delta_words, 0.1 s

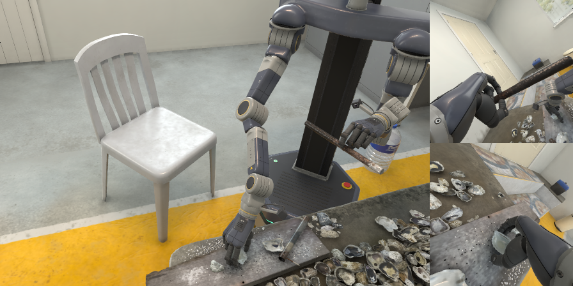R 132 977 676, 6 100 -7, -62 -2 -78, 54, tips 15 13 125, 24 81 125, 6 81 125, -10 40 66, -21 39 59. L 402 632 796, -55 69 -46, 53 72 44, 2, tips 19 -36 105, 20 -61 107, 6 -45 63, -10 -43 56, -22 -42 50. Camera 1021, 3 61 79, 100 -5 0

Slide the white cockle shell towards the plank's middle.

R right 0 open 2t500499500i500501500m500501500l499500499 L up 1 away 1 tipaway 0 close 2t502479486i502518488m500500500r500501500l500500500
